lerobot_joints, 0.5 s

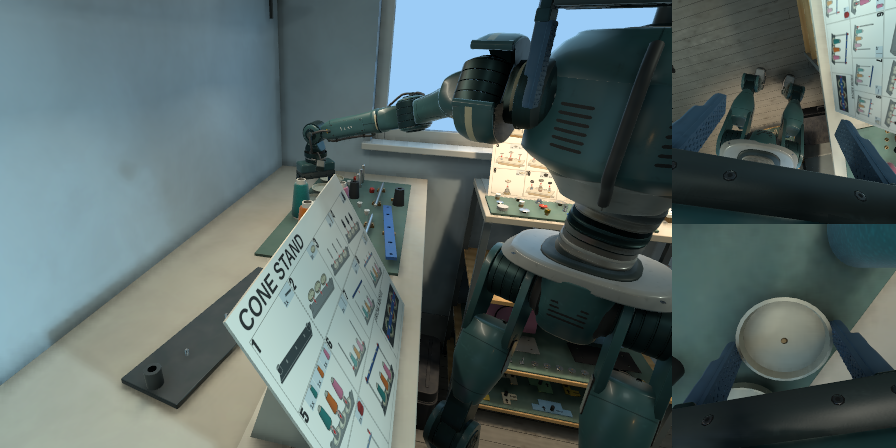R joints 114 135 -115 57 -102 75 -138, -72 -746 850, -2 -1 -100, 91 -42 -2, 88. L joints 127 14 -89 93 -53 97 -98, 352 -9 1257, 0 0 -100, 0 -100 0, 110. Torso joints 455. Base. Camera 772 36 1295, -70 -58 -42, -65 76 3
{"right_j1.pos": 113.8, "right_j2.pos": 134.6, "right_j3.pos": -115.1, "right_j4.pos": 56.9, "right_j5.pos": -101.5, "right_j6.pos": 74.8, "right_j7.pos": -137.7, "right_grip.pos": 80, "left_j1.pos": 127.1, "left_j2.pos": 13.5, "left_j3.pos": -89.0, "left_j4.pos": 92.6, "left_j5.pos": -53.3, "left_j6.pos": 97.3, "left_j7.pos": -98.2, "left_grip.pos": 100, "t1.pos": 455.4, "forward.pos": 0.0, "left.pos": 0.0, "turn_left.pos": 0.0}

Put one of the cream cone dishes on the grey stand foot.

{"right_j1.pos": 105.3, "right_j2.pos": 135.5, "right_j3.pos": -106.5, "right_j4.pos": 63.5, "right_j5.pos": -98.8, "right_j6.pos": 80.3, "right_j7.pos": -134.9, "right_grip.pos": 75, "left_j1.pos": 127.0, "left_j2.pos": 13.5, "left_j3.pos": -89.1, "left_j4.pos": 92.7, "left_j5.pos": -53.4, "left_j6.pos": 97.2, "left_j7.pos": -98.1, "left_grip.pos": 100, "t1.pos": 456.1, "forward.pos": 0.1, "left.pos": 0.1, "turn_left.pos": 0.0}
